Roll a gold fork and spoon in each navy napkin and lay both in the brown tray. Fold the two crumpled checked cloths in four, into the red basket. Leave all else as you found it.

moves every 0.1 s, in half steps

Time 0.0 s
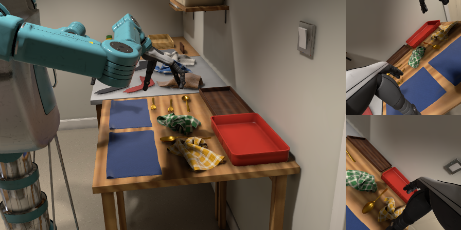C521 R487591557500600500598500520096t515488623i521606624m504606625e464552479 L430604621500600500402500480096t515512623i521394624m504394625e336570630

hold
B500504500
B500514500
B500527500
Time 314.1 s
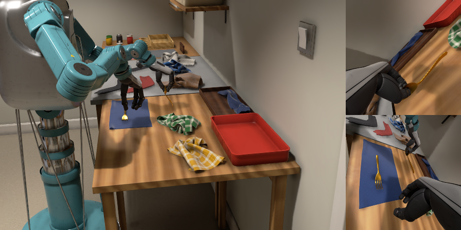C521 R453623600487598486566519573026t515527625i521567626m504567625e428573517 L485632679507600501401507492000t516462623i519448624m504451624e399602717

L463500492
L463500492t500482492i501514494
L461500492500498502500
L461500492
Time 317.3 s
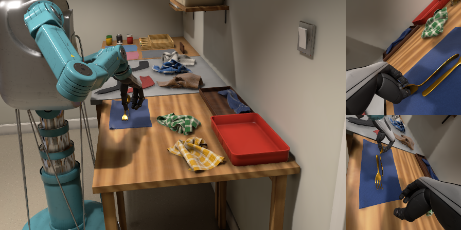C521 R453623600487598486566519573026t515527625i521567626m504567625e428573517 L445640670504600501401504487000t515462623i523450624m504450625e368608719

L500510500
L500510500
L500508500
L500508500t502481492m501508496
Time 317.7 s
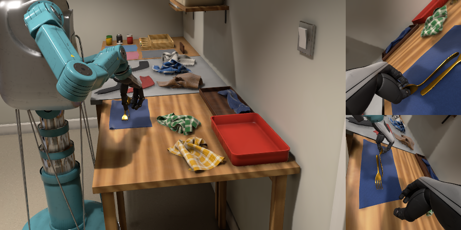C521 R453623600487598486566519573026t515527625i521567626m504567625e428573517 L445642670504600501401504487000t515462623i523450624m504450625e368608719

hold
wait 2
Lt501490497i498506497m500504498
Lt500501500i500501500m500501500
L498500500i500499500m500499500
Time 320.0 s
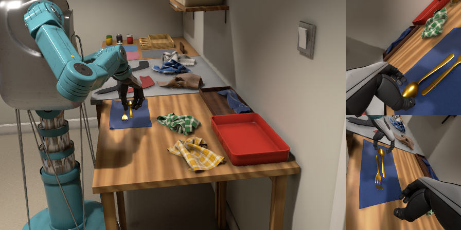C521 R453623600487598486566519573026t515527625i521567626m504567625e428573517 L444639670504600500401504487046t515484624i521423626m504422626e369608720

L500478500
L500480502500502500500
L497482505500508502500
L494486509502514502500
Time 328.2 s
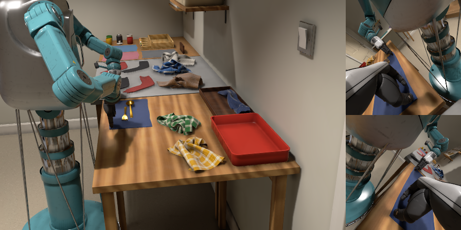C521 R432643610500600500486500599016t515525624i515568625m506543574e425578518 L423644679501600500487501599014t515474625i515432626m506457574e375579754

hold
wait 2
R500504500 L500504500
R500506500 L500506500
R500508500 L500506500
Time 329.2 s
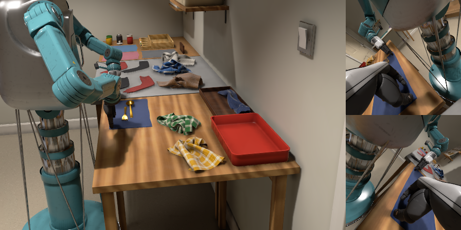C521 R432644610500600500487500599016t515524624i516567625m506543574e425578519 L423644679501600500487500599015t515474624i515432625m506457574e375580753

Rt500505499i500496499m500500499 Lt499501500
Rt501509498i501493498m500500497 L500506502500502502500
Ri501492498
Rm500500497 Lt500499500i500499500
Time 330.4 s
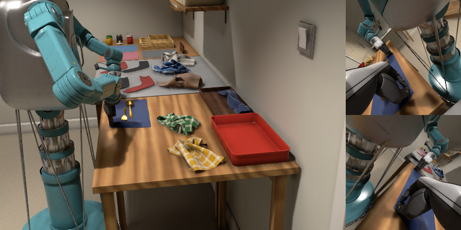C521 R432645611500600501487500599000t516540622i517555623m506544565e425579519 L423645678500600499488501599000t517458621i517445622m506457568e375581753

R498506502i502488496m500501498 L501504496t501492497i501509497m500500497
R500506502t501510497 L501506496i501509497m500500497
R500506502t501511496m500500499 L501506494t501490497i502510497m500500497
R497508504t501512496i502488495 Li501509497m500499498
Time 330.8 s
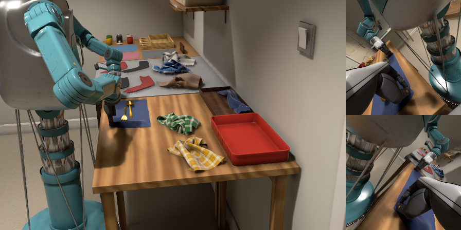C521 R432645612500600500487500599000t516539622i517554623m506545563e425579520 L423645677500600500488500599000t517459621i518447622m507457564e376581752

R497508504 L501506494i501510497m500499498
R497506504t501513496 L501506494t501488496i501510496
L501504496m500499499
R500506502 Lt501487496i502510496
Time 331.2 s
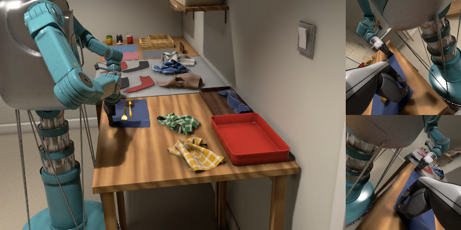C521 R431645612500600500487500599000t516540622i518554623m506545563e425580520 L423645677500600500488500599000t516457621i517449622m507455563e376582752

Ri501487495 Lt501489496
L500506500
Rt501513495 Lt501488495i501511495
Ri502486495
hold
Rt501514495
Rt501515495i502486494
Ri503486494
hold
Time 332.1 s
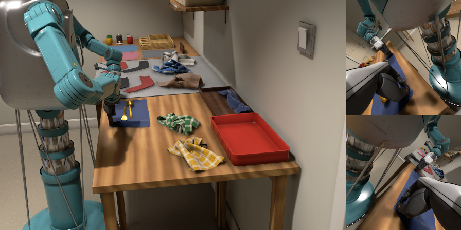C521 R431645613500600500487500599000t516539623i517554624m506545563e426580520 L423645677500600500488500599000t515457622i517448623m507455563e376582752

R502502498499500506500i503485494 L504502501501498506500
R504496499497502514500t501516494 L504494501499498512500
R506490499497502516500 L506488501499500514500
R506486501499500516500i501484493 L506484501497500514500
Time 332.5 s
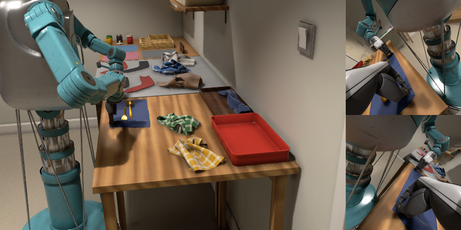C521 R432643612491600498487500599000t516539623i519553624m506545563e427580521 L424643677492600499487500599000t515457622i517447623m507455563e378582752

R504486501499500516500 L506484501497500516500i502511495
R504486501497500514500 L506486501499500516500t500505503i499494503m500501508
R504490501498500508500 L502492500t500502503i499497503m500501512
Lt500501502
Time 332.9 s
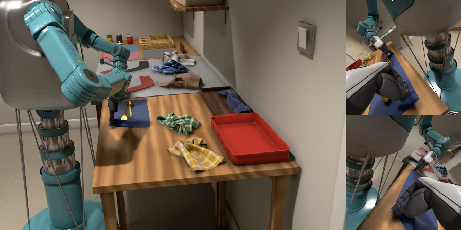C521 R432641613483599497487500599000t516539623i519553624m506545563e430579522 L424641677484599498487500599000t515460624i516444626m507456571e382582751

Lt500497500i500504500
R500500500 L500500500t500498500i501506500
Lt501492497i502508497m500500499
L500500500500500498500t501496498i501504498
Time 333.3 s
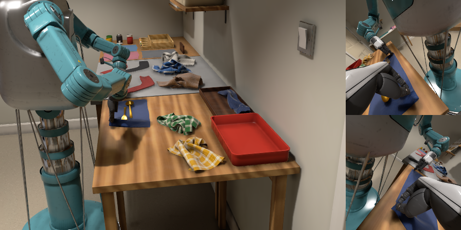C521 R432641613483599497487500599000t516539623i519553624m506545563e430579522 L424641677484599498487500599000t515458624i517447625m507456574e382582751

L498498498501500494500t500506500i499493500m500500499
L496498497500500492500t500517500i498484500m500500501
L496498497500500492500t500518500i498483500
L498498500502500490500t500515500i499487500
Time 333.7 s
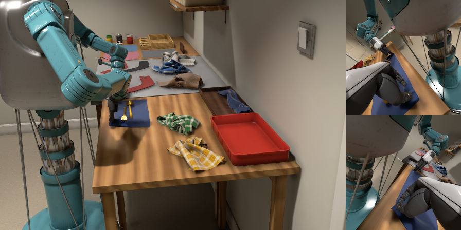C521 R432641613483599498487500599000t516539623i519553624m506545563e430579522 L424640677490599499487500599013t515472624i515432625m507456574e380581752

L498498498502500490500
L496498497502500492500t500504500
L496498497500500492500
L498502498500500492500
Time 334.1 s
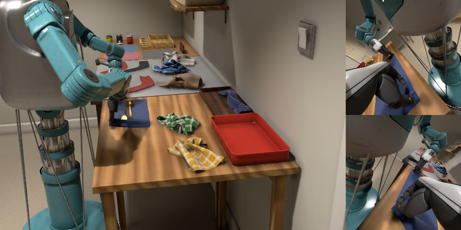C521 R432641613483599498487500599000t516539623i519553624m506545563e430579522 L424640676495600499487500599020t515478624i515428625m507456574e378581752

L498508500502500492500
L498510500501500494500
hold
hold
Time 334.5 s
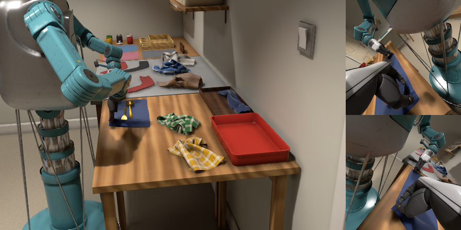C521 R432641613483599497487500599000t516539623i519553624m506545563e430579522 L424641676500600500487500599021t515478624i515428625m507456574e377581752

L500500500
L500504500
L500508500
L500510500
L500508500
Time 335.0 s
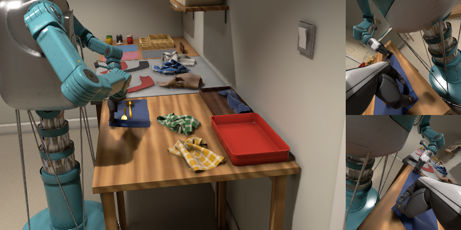C521 R432641613483599497487500599000t516539623i519553624m506545563e430579522 L424643676500600500487500599021t515478624i515428625m507456574e377581752

L500506500
hold
hold
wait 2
L500502500
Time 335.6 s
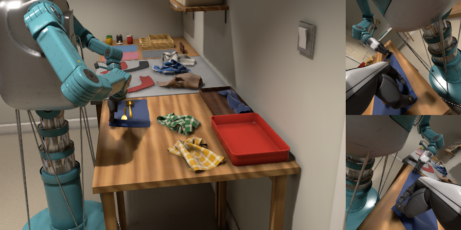C521 R432641613483599497487500599000t516539623i519553624m506545563e430579522 L424644676500600500487500599021t515478624i515428625m507456574e377582752

L500506500
L500506500
L500506500
hold
L500506502
hold
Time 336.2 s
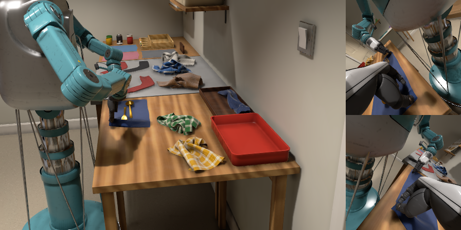C521 R432641613483599498487500599000t516539623i519553624m506545563e430579522 L424644676500600500487500599021t515478624i515428625m507456574e377582752

Li500499500
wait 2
L500504500t500496500i500504500
L500504498
hold
L498506498t500496500i500504500
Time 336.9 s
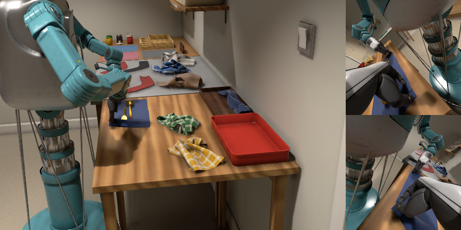C521 R432641613483599498487500599000t516539623i519553624m506545563e430579522 L424644676500600500487500599016t515475624i515431625m507456574e377582752

L499504496i500504500
L499504496t500497500i500504500
L501506496t500496500i500505500
Li500505500
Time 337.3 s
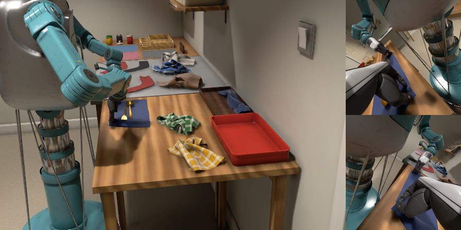C521 R432641613483599498487500599000t516539623i519553624m506545563e430579522 L424644674500600500487500599011t515472624i515436625m507456574e377583751

L498504498t500496500i500504500
L500504498t500496500i500505500
L500506498i501505500
L498506498t500496500i501505500
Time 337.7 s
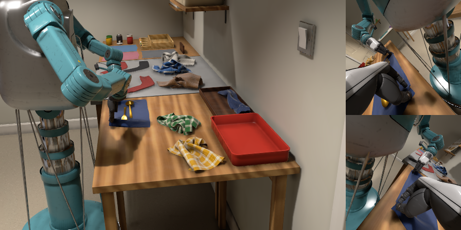C521 R432641613483599498487500599000t516539623i519553624m506545563e430579522 L424644674500600500487500599005t515468624i516440626m507456574e378583751

L498506498t500496500i501506500
L498504498t500496500i501506500
Lt500496500i501506500
L498506498t500496500i501507499
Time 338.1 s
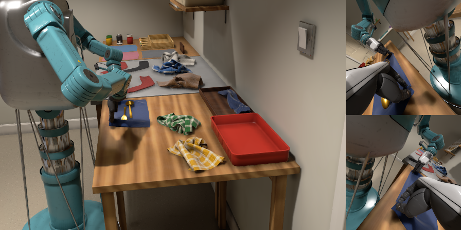C521 R432641613483599498487500599000t516539623i519553625m506545563e430579522 L424644673500600500487500599000t515463624i516445626m507456574e378584750

L500506498t500496500i501507498
L498504498t500496500i501507498
L498504498t500495500i500502500
Lt500496499i500504499
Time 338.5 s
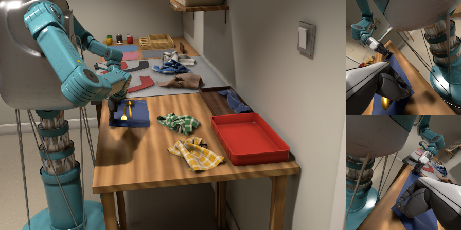C521 R432641613483599497487500599000t516539623i519553624m506545563e430579522 L424644672500600500487500599000t515462625i516447626m507456574e378584750

L500506500t501491497i502509497m500500498
L500506500t501488496i502513496m500500497
L500504500
Lm500500497
Lm500500497
Lt501487496i502512496m500500497
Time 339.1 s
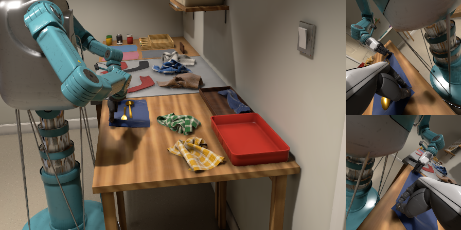C521 R432641613483599498487500599000t516539623i519553625m506545563e430579522 L424644672500600500487500599000t515463625i517449626m507456571e378584750

Lm500500497
Lm500500497
Lm500500497
Lt501482494i503517493m500500497
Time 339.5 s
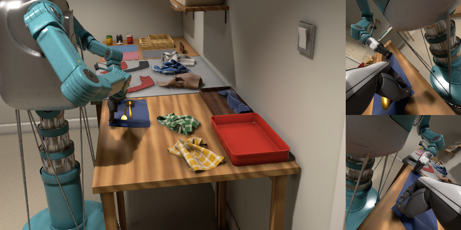C521 R432641613483599498487500599000t516539623i519553625m506545563e430579522 L424644672500600500487500599000t515463625i517449626m507456566e378584750

Lt502477491i504522490m500500497
hold
Lt502477491m500499498
hold
hold
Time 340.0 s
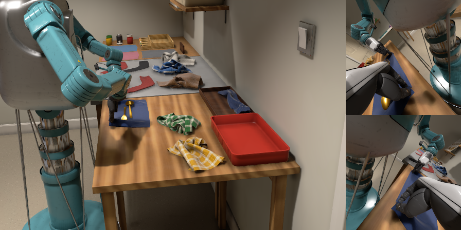C521 R432641613483599498487500599000t516539623i519553625m506545563e430579522 L424644672500600500487500599000t515462625i517448626m507455563e378584750

L502496500499500506500
L502492502498500512500
L504490503497500514500
L505490503499500516500
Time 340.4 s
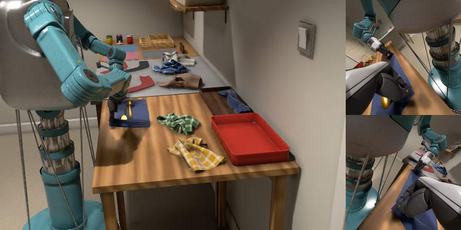C521 R432641613483599498487500599000t516539623i519553625m506545563e430579522 L424643673491600499487500599000t515462625i517448626m507455563e380584749

L505488503499500516500
L504488501497500514500
L502492500498500508500
hold
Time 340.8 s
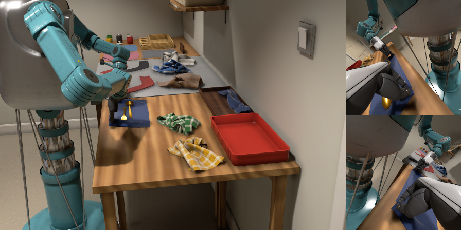C521 R432641613483599498487500599000t516539623i519553625m506545563e430579522 L425641673483599498487500599000t515462625i517448626m507455563e383584749

hold
hold
hold
hold
L498500502
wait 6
L500500502
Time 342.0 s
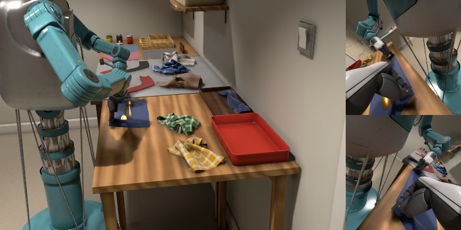C521 R432641613483599498487500599000t516539623i519553625m506545563e430579522 L425641673483599498487500599000t515462625i517448626m507455563e383584749

L501500504
L501500506
L499500506
L499500506
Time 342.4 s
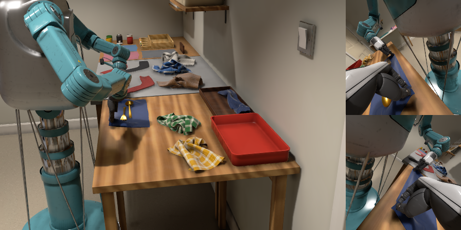C521 R432641613483599498487500599000t516539623i519553625m506545563e430579522 L425641674483599498487500599000t515461625i517448626m507455563e383583749

L499500506
L499500506
L499502506i504524489
R500500500 L500500498
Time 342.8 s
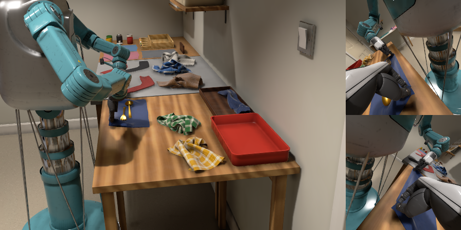C521 R432640613483599498487500599000t516540623i519554625m506545563e430579522 L425641675483599497487500599000t515461625i517447626m507455563e382583750

Rt501516494
hold
hold
hold
Rt501517493
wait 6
R504496499498500510500 L506498501500500510500
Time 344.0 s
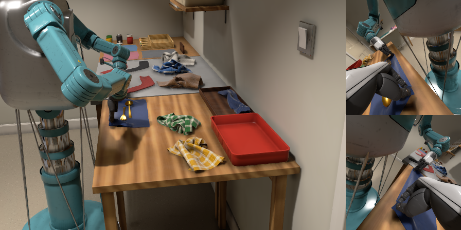C521 R432641613483599498487500599000t516540623i519554625m506545563e430579522 L425640674483599498487500599000t515461625i516447626m507455563e383583750

R510492500498500520500 L510492502498502520500
R514490501497500522500 L514488503497502524500
R512490502497500522500 L514488503497500522500
R510490500497500522500 L512490502497500522500
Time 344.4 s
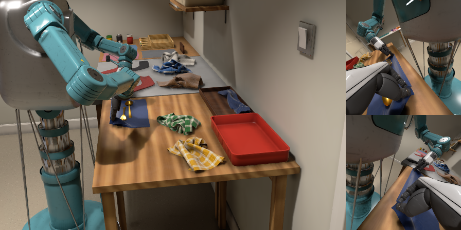C521 R434638613469595496488500599000t516540623i519554625m506545563e433579525 L427638675468595496487500599000t515461625i516447626m507455563e389584747

R510492500497500524500 L510492502497500524500
R512494501497500524500 L514492503497500524500
R514494501497500522500 L514494503497500522500
R514494503497500522500 L514496503497500522500
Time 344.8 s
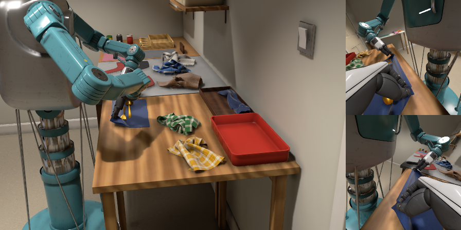C521 R436637613453588494488500599000t516540623i519554625m506545563e436580529 L429636675452588494487500599000t515461625i516447626m507455563e395585743

R514496501497500522500 L514498503497500522500
R516498501497498522500 L514496503497500522500
R514498501497500524500 L514496501497500522500
R514498501495500523500 L514498503497500522500
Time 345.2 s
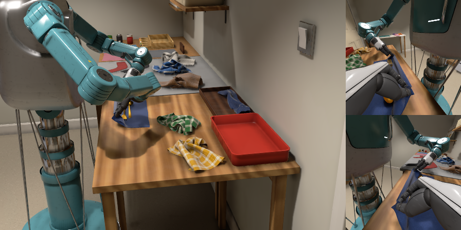C521 R438635614438578493488499599000t516540623i519554625m506545563e439582534 L431635675438578492487501599000t515461625i516447626m507455563e400586739

R514498501495500522500 L514498503497502524500
R514500501497500522500 L514500503497502524500
R512502501497500522500 L514500501497500522500
R512502502497500522500 L512500501499500522500
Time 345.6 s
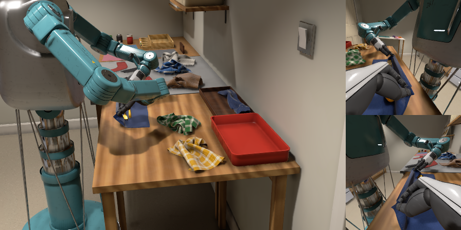C521 R441635614426566491488499599000t516540623i519554625m506545563e442584540 L434635675426566490487501599000t515461625i516447626m507455563e406587733

R512500502495500522500 L512500502499500522500
R512502501495498522500 L512502502497500522500
R512502501497498524500 L512504502497500522500
R512502501497500524500 L512502502497500522500
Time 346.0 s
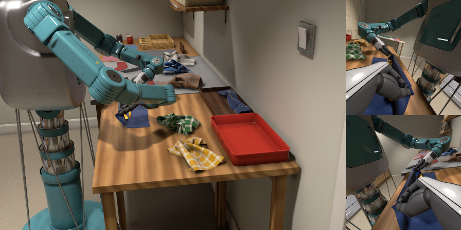C521 R443635614416552489487500599000t516540623i519554625m506545563e444586548 L436634676416552489487500599000t515461625i516447626m507455563e412588726

R512502501498500520500 L512502502498502520500
R506502499498500512500 L506502501499502512500
R502500500 L502500500499500504500
hold
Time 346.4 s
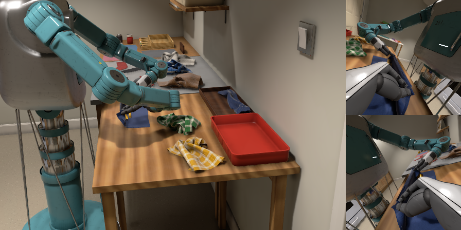C521 R445634614411544489488500599000t516540623i519554625m506545563e445587552 L437634676411544489487500599000t515461625i516447626m507455563e416588720

L500500502500500500500
hold
hold
L500500500
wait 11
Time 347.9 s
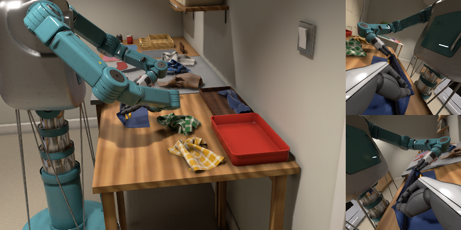C521 R445634615411544489488500599000t516540623i519554625m506545563e445587552 L437634676411544489487500599000t515461625i516447626m507455563e416588720

hold
hold
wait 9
R504502499499500506500 L506502501500500502500
R510504500500500510500 L510502502501500506500
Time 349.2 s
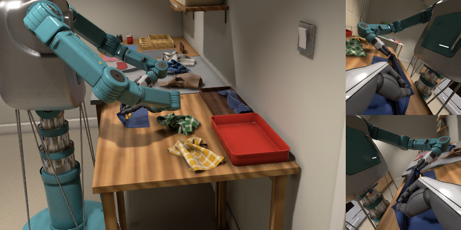C521 R445635614410541489488500599000t516540623i519554625m506545563e445588553 L438634676410543488487500599000t515461625i516447626m507455563e417588719

R514504501499498512500 L512502502500500508500
R514502501498498512500 L512502502500500508500
R512502502498500510500 L512502501499500506500
R510502502498500510500 L512502501499502506500
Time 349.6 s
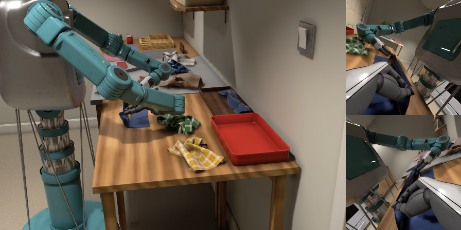C521 R448635615407534488487500599000t516540623i519554625m506545563e447588560 L440635676408537488487500599000t515461625i516447626m507455563e421586713

R512502501498500512500 L512504502501502506500
R512502501499500512500 L510502502501500506500
L506498501
hold
